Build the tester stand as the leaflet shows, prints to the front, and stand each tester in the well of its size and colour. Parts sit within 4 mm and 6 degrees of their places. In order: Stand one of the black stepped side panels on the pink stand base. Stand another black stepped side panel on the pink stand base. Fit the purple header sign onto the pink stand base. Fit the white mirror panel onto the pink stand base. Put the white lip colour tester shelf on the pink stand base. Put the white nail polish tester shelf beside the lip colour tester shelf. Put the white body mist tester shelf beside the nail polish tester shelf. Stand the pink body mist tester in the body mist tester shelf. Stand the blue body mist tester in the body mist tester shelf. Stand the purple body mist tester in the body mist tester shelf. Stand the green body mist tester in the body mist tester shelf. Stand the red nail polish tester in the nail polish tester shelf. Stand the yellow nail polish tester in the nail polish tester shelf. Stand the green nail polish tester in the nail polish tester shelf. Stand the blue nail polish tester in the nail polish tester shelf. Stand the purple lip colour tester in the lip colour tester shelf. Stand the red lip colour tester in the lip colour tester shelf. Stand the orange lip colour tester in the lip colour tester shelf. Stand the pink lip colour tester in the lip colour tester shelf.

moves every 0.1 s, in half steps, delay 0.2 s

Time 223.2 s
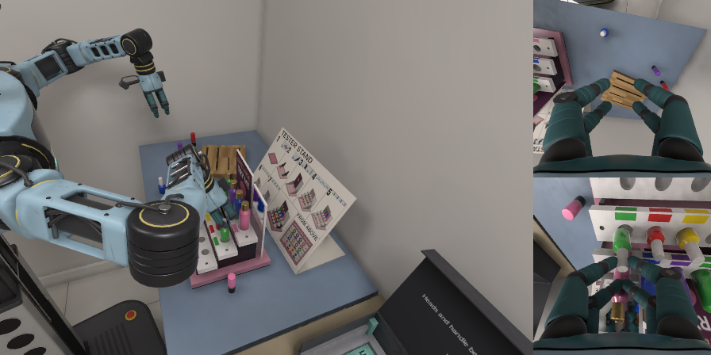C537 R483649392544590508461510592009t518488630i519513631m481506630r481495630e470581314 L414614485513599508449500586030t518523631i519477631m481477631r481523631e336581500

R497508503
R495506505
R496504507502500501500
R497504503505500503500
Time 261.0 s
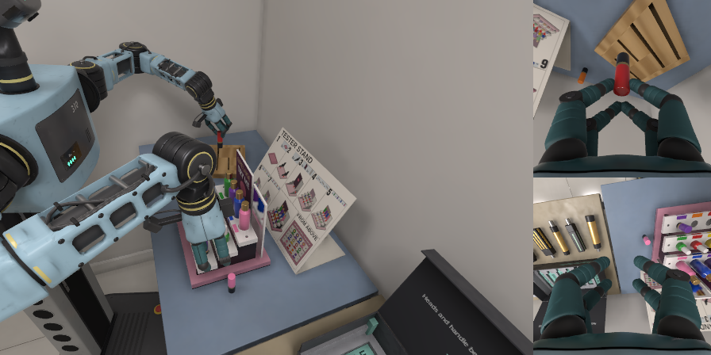C537 R482614336514599504472500596030t518477631i519523631m481523631r481477631e422570279 L467636494531590531425503566014t519515630i519484630m481494630r481504630e388583521

L498440362495528497500
L494440361495528495500
L490444360495530495500
L487450359495530495500
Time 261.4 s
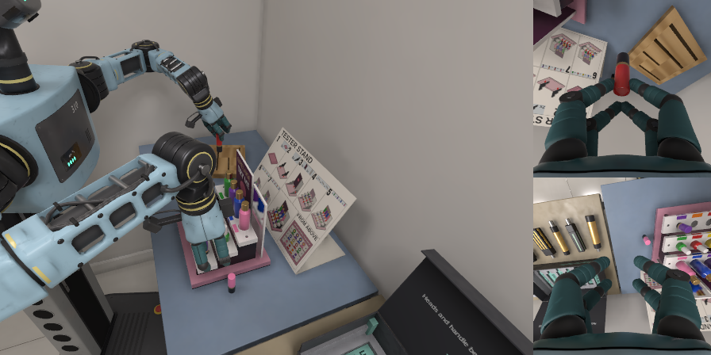C537 R482614336514599504471500596030t518477631i519523631m481523631r481477631e422570279 L469627473536590525435505576014t519515630i519484630m481494630r481504630e398580519

L486464355493530498500
L484484353493528498500e594480432
L482514354494526500500
L479542361496522499500
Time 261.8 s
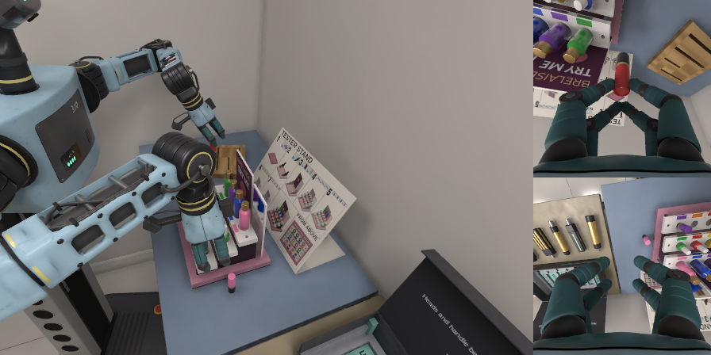C537 R482614336514599504472500596030t518477631i519523631m481523631r481477631e422570279 L467620449542589516448509585014t519515630i519484630m481494630r481504630e413577512

L477572374496518499500t500486495i500524488
L476594388496514499500
L475612405
L475622420496506499500e544558426
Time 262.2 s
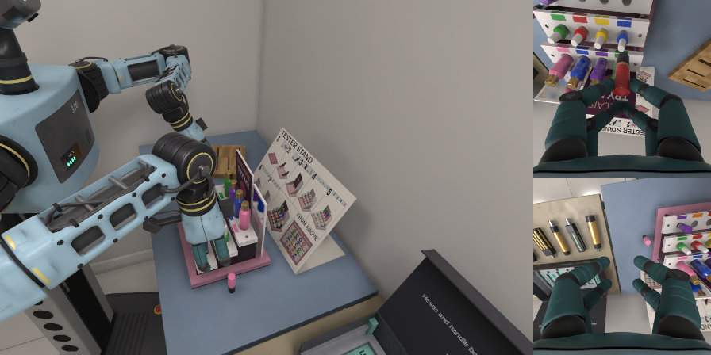C537 R482615336514599504472500596030t518477631i519523631m481523631r481477631e422570279 L465627426544589510459510591015t519515630i519484630m481494630r481504630e428577498

L477618436e532556435
L481608451
L487586468
L492564486
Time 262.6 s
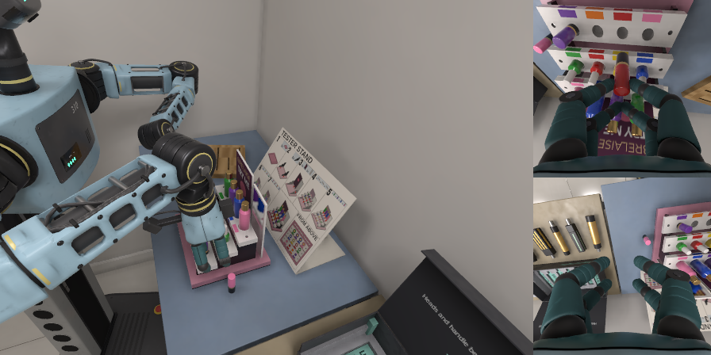C537 R482615336514599504471500596030t518477631i519523631m481523631r481477631e422570279 L461648412544589508462511592015t519515630i519484630m481494630r481504630e438588483

L495538495
hold
hold
hold
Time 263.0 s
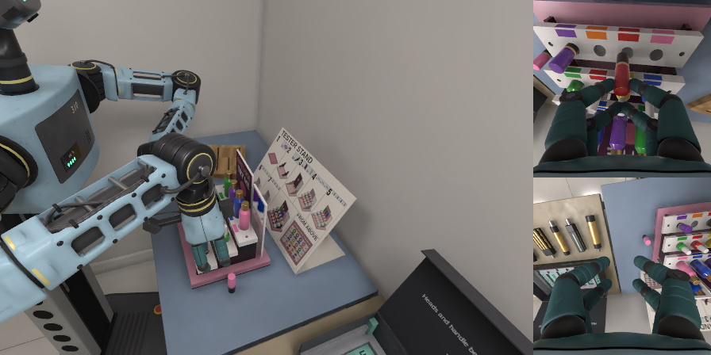C537 R482615336514599504471500596030t518477631i519523631m481523631r481477631e422570279 L460657409544589507462512592015t519515630i519484630m481494630r481504630e438592480

hold
hold
hold
L497500505
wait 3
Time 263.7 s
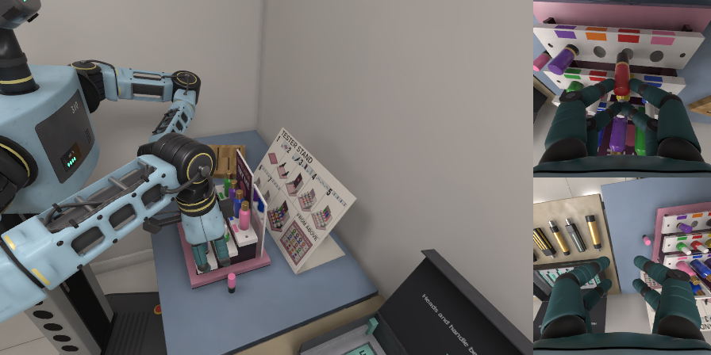C537 R482615336514599504471500596030t518477631i519523631m481523631r481477631e422570279 L460657409544589507462512592015t519515630i519484630m481494630r481504630e438593481

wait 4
L497502503
L495506505498502499500
L495510505
L495512505
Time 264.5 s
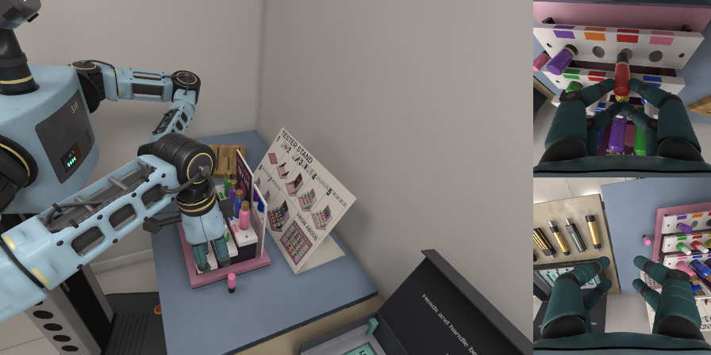C537 R482615336514599504471500596030t518477631i519523631m481523631r481477631e422570279 L460657410544589507462512592015t519515630i519484630m481494630r481504630e438593481

L496512507
L494510510
L494506510
L496504507502500501500
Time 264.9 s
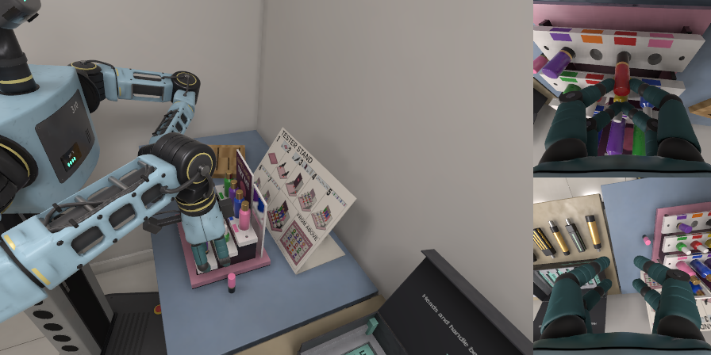C537 R482615336514599504471500596030t518477631i519523631m481523631r481477631e422570279 L460659411545589505463513592015t519515630i519484630m481494630r481504630e437594482

L497506505505500503500
L499508498507500504500
L501508496509500504500
L500508492511500503500
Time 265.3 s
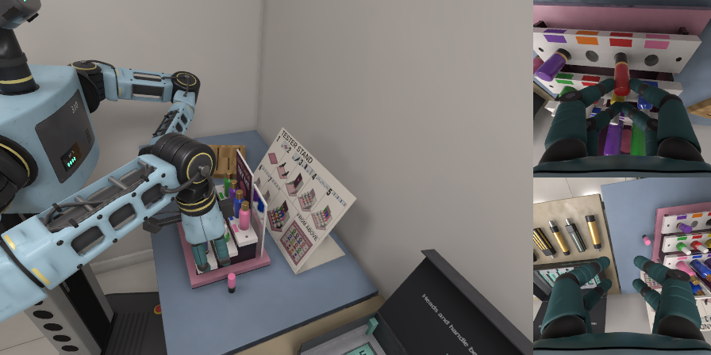C537 R482615336514599504471500596030t518477631i519523631m481523631r481477631e422570279 L459661411544590507463511592014t519515630i519485630m481494630r481504630e437594482

L500510492511500503500
L500510492509500504500
L500508494509500504500
hold
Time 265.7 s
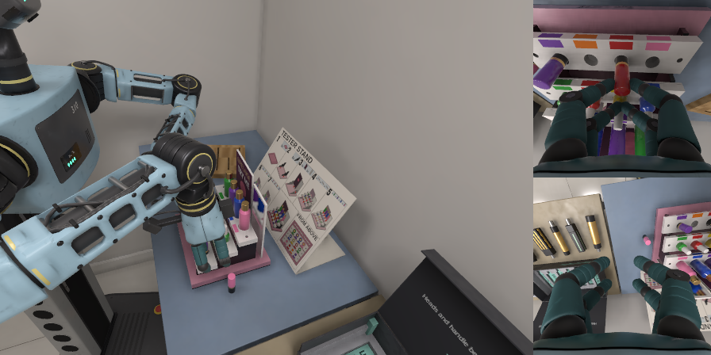C537 R482615336514599504471500596030t518477631i519523631m481523631r481477631e422570279 L460662410542590512462505593014t519515630i519485630m481494630r481504630e439595478

L499502498
hold
hold
Lt499488495i501521490m500519489r500481489
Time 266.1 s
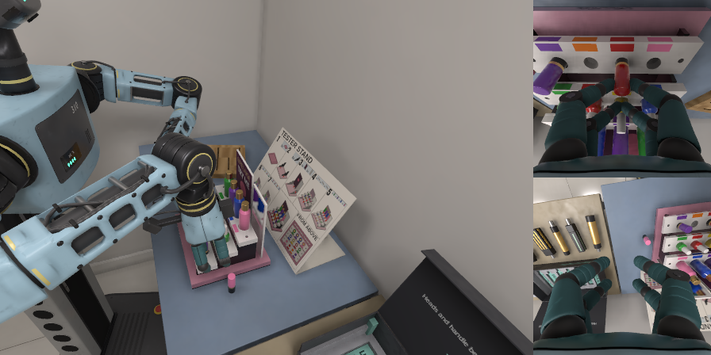C537 R482615336514599504471500596030t518477631i519523631m481523631r481477631e422570279 L460663409540590515462501593014t519515630i519485630m481494630r481504630e440595475

Lt500495498i500509497m500508496r500492496
Lt500501500i500499500m500499500r500501500
Lt500503500i500497500m500497500r500503500
Lt500504500i500495500m500495500r500504500
Lt500509500i500491500m500486500r500515500
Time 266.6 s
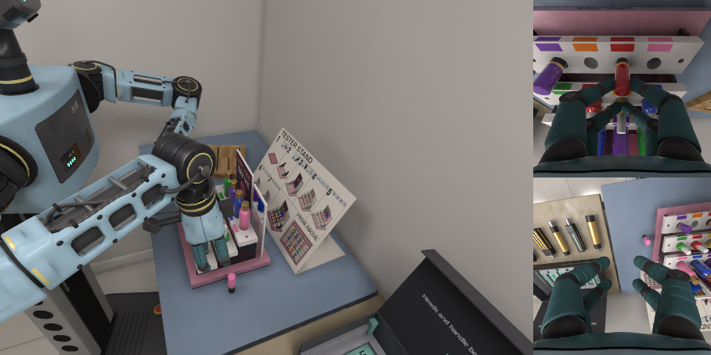C537 R482615336514599504471500596030t518477631i519523631m481523631r481477631e422570279 L460663409540590515462501593017t519517630i519483630m481493630r481506630e440595475

Li500492501r500515501
Lt500502501i500497501m500489501
Li500501501
L494480502r500503500
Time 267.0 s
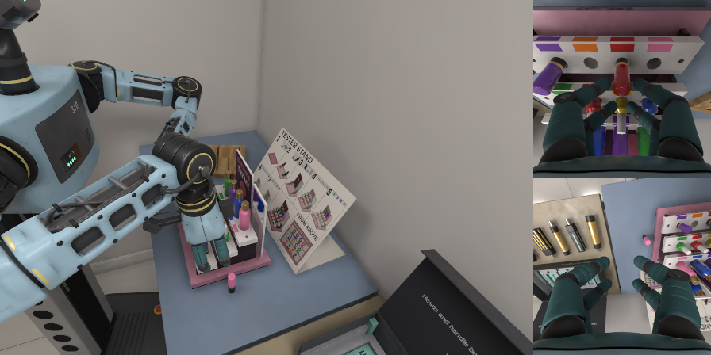C537 R482615336514599504471500596030t518477631i519523631m481523631r481477631e422570279 L460663409540590515462501593033t519525630i519476631m481481631r481518631e440595475

L490458501t500499500i500501500m500498500
L488430507e502464514
L491412519e498454523
L499396544e487444551
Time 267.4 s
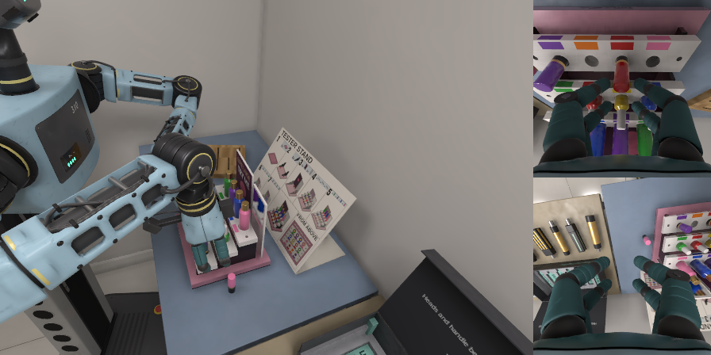C537 R482615336514599504471500596030t518477631i519523631m481523631r481477631e422570279 L460661409541590515462501593030t519523631i519477631m481478631r481522631e440594475

L508388568500502500500e472438574
L516384591
L521386602500504500500
L529394610502504499500
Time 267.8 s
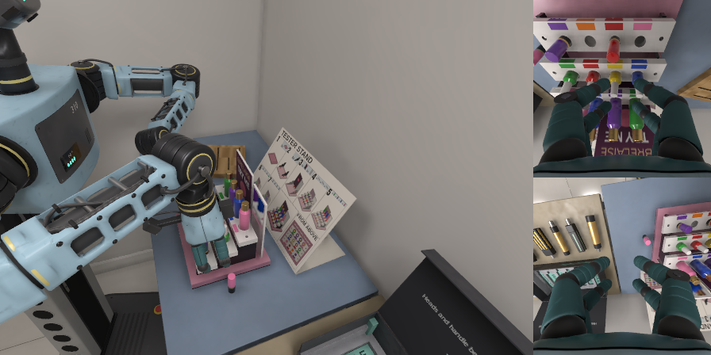C537 R482615336514599504471500596030t518477631i519523631m481523631r481477631e422570279 L459644415541590515463502593030t519523631i519477631m481477631r481523631e438586483

L535406617502506499500
L546426626502506499500
L554446635502508499500t500502500i500499500m500499500r500502500
L562474639502510499500
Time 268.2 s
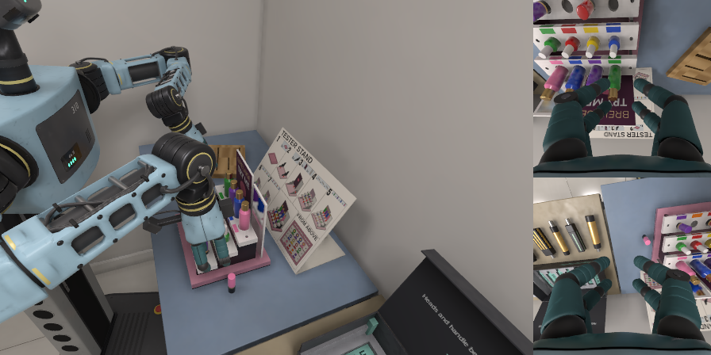C537 R482615336514599504471500596030t518477631i519523631m481523631r481477631e422571279 L464627432541590513466502594030t519523631i519477631m481477631r481523631e427577500

L566498638502510499500e415506556
L569526633502512499500i500499500m500499500
L571544628502512499500
L572562622502512499500
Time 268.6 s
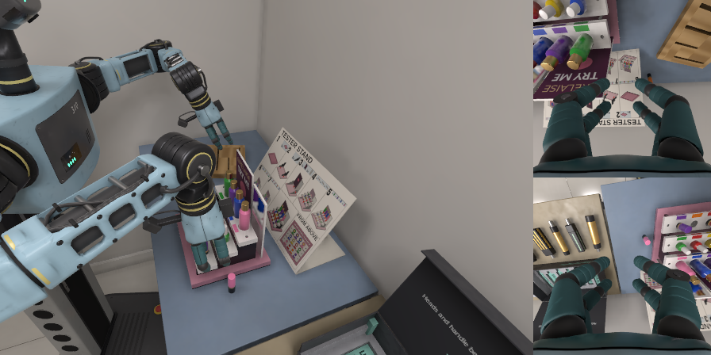C537 R482614336514599504471500596030t518477631i519523631m481523631r481477631e422570279 L476621457541590511472502596032t519525631i519476631m481476631r481524631e408578515

L573572617501512498500
L572578615503512497500
L572580613503512497500
L571580611501512498500
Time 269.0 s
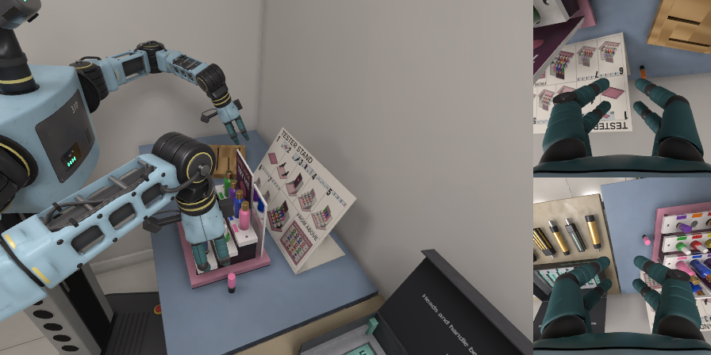C537 R482615336514599504471500596030t518477631i519523631m481523631r481477631e422570279 L488631477542591508479501598033t519525631i519476631m481475631r481525631e402582517

L573582609501512498500
L573582603501512498500
L573582594503512497500
L567574573503510497500
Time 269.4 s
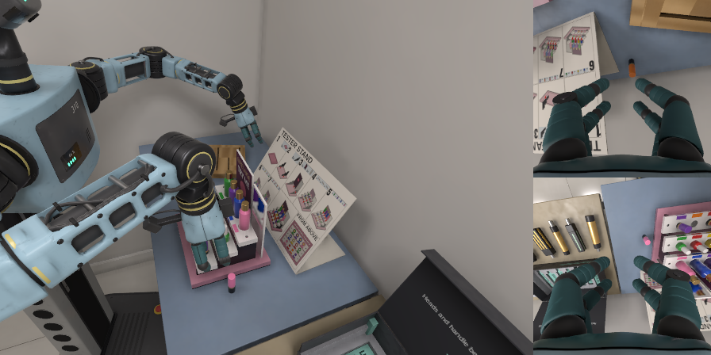C537 R482614336514599504471500596030t518477631i519523631m481523631r481477631e422570279 L501645496542591505486501599033t519525631i519476631m481475631r481525631e406586516

L560564546503508497500
L550554507e556520460
L540548473501502498500
L531542463
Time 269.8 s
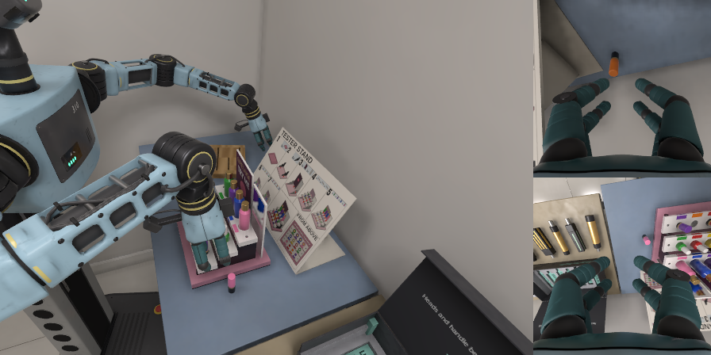C537 R483614337514599504471500596030t518477631i519523631m481523631r481477631e422570279 L511656507543590503492501600033t519525631i519476631m481475631r481525631e413590511

L525538469
L516528481
hold
hold
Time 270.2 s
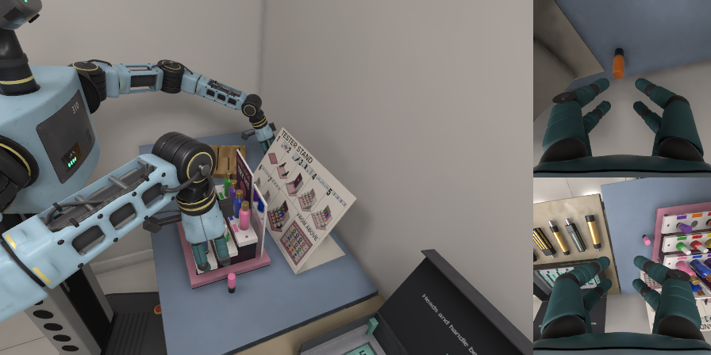C537 R482614336514599504471500596030t518477631i519523631m481523631r481477631e422571279 L518663504543590503493500600033t519525631i519476631m481475631r481525631e420593506

hold
hold
hold
hold
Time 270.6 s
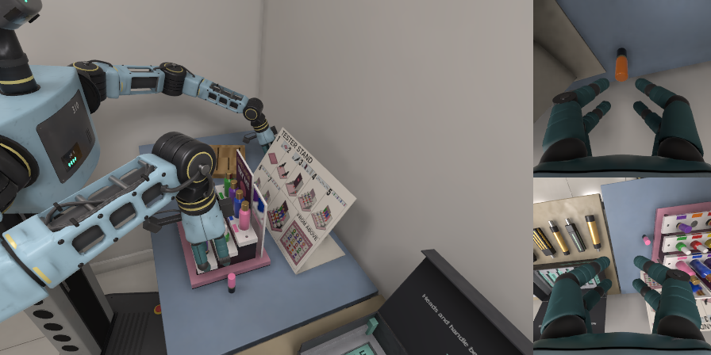C537 R482614336514599504471500596030t518477631i519523631m481523631r481477631e422571279 L519666503544590503492500600033t519525631i519476631m481475631r481525631e421594504

hold
L499498496
hold
hold
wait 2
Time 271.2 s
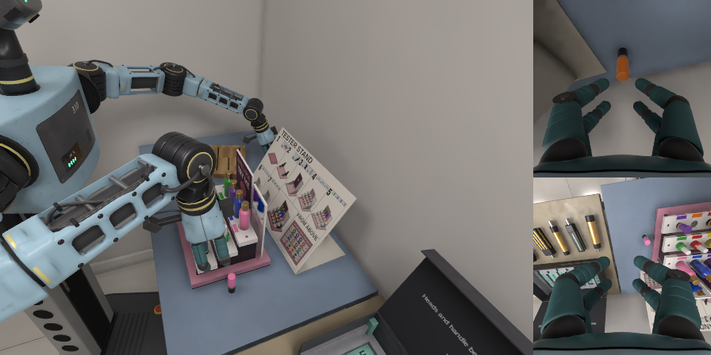C537 R482614336514599504471500596030t518477631i519523631m481523631r481477631e422571279 L519666502544590503492500600033t519525631i519476631m481475631r481525631e421594504

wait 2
L502518499
L506538500
L511548501
L515546500t500495500i500505500m500505500r500495500
L510530499
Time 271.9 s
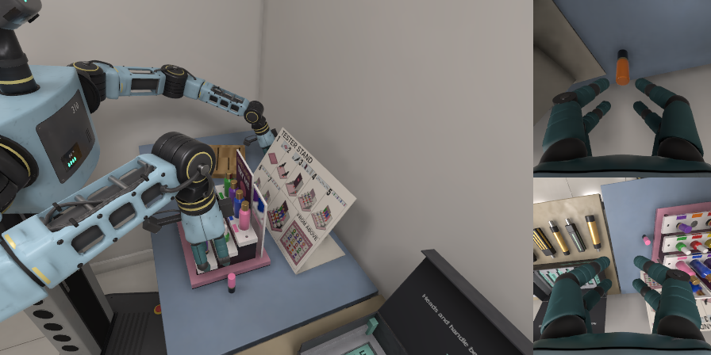C537 R482614336514599504471500596030t518477631i519523631m481523631r481477631e422571279 L520670503543590503493500600033t519525631i519476631m481475631r481525631e423597502

Lt500495500i500505500m500505500r500495500
L498502501t500495500i500505500m500505500r500495500
Lt500495500i500505500m500505500r500495500
Lt500495500i500505500m500505500r500495500
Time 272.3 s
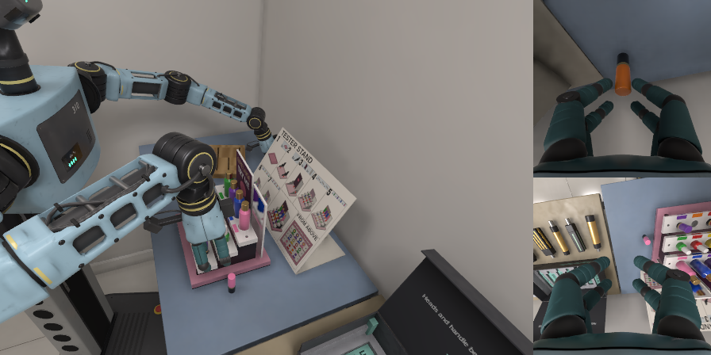C537 R483615336514599504471500596030t518477631i519523631m481523631r481477631e422571279 L522674503543590503493500600023t519520631i519480631m481480631r481520631e425599499

Lt500499500i500502500m500505500r500495500
Li500500499m500505500r500495500
Lm500505500r500495500
Lm500505500r500495500
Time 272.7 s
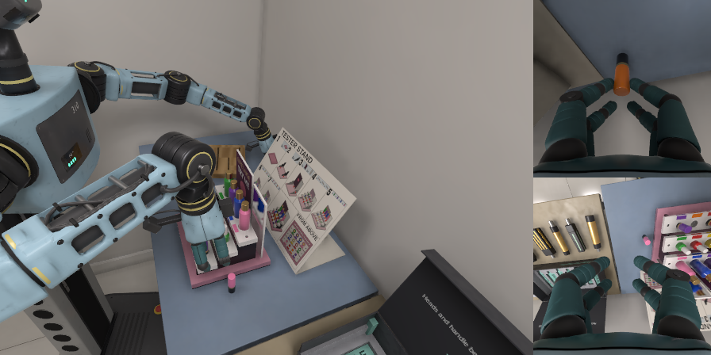C537 R482614336514599504471500596030t518477631i519523631m481523631r481477631e422571279 L522674503544590503492500600019t519517632i519482631m481486631r481514631e425599499

Lm500505500r500495500
Li500499500m500505500r500495500
Lm500505500r500495500
Lt500496499i500505499m500504498r500496498
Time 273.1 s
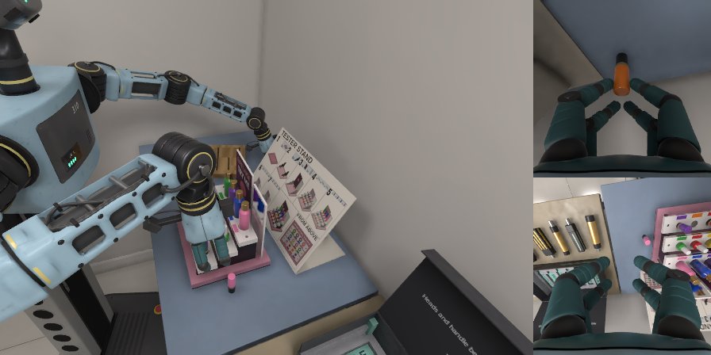C537 R482615336514599504471500596030t518477631i519523631m481523631r481477631e422571279 L522674503544590503492500600019t519517631i519482631m481491631r481509631e425599499

Lt500489496i500515495m500513493r500487493
Lt500483493i500524490m500522487r500478487
L498494499t500483492i500526488m500523486r500477486
L496474499
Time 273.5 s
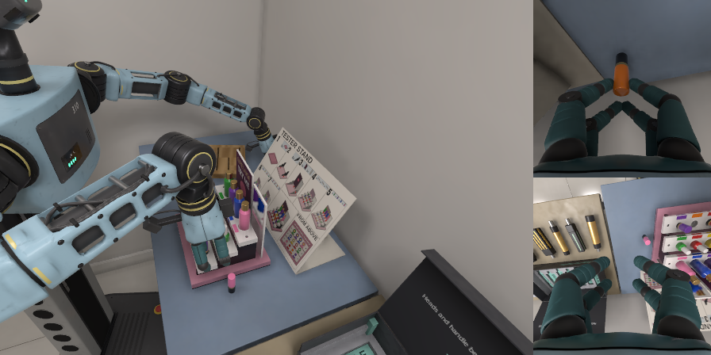C537 R482614336514599504471500596030t518477631i519523631m481523631r481477631e422571279 L522674503544590503492500600016t519515631i519483631m481494630r481506630e425599499

L488448503
L464422512500496500500
L434408518498494501500
L408396512496490501500e413442577
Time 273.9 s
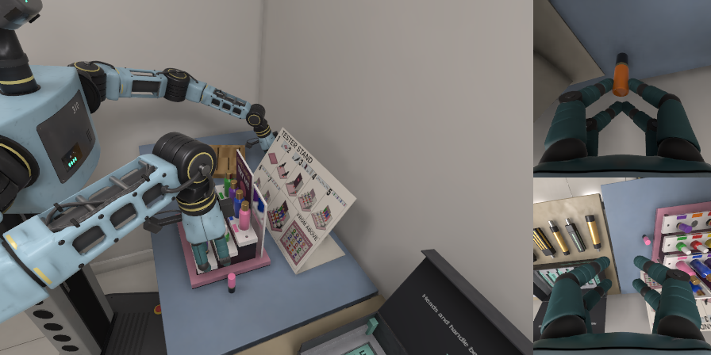C537 R483615336514599504471500596030t518477631i519523631m481523631r481477631e422571279 L520668503544590504492500600014t519514630i519483631m481495630r481505630e422596503

L393392495494488502500
L390392467494488502500
L395396441494488502500
L407402415494488502500
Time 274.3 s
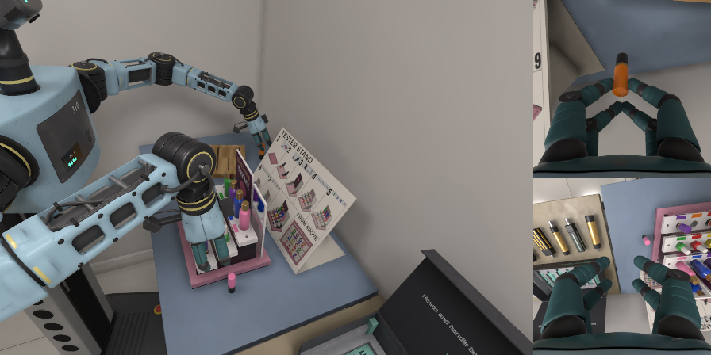C537 R482614337514599504471500596030t518477631i519523631m481523631r481477631e422571279 L504650503544590505486502599014t519514630i519483631m481495630r481505630e406587515

L418410396494488502500
L429418380494488502500
L437424372494490502500
L442428367494490502500
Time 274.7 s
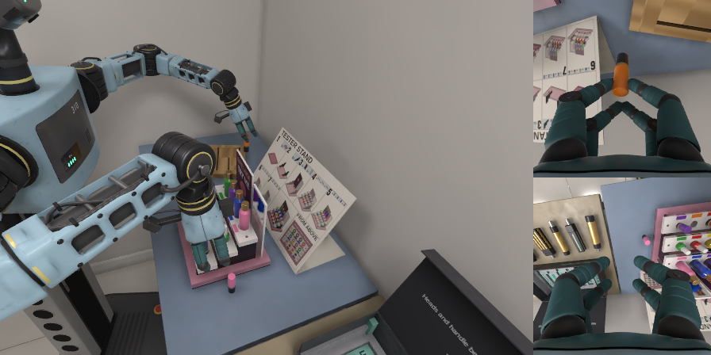C537 R482614336514599504471500596030t518477631i519523631m481523631r481477631e422571279 L492636490544590505479504598014t519513630i519483631m481495630r481505630e398584519

L445430362496490501500e549476481
L446432361496490499500e563472471
L448434359496490499500e575468461
L447442357496490499500e586466448
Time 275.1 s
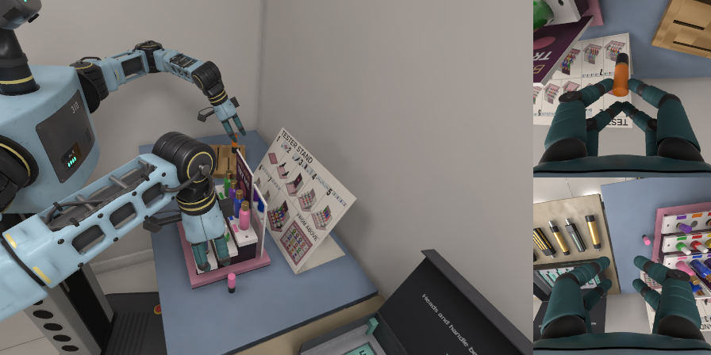C537 R482614336514599504471500596030t518477631i519523631m481523631r481477631e422570279 L482624468544590506473507596014t519513630i519483631m481495630r481505630e401581518

L448450352494490502500e594460434
L448470350496490501500t500486494i500526487
L449492348496492499500
L454524351496492499500
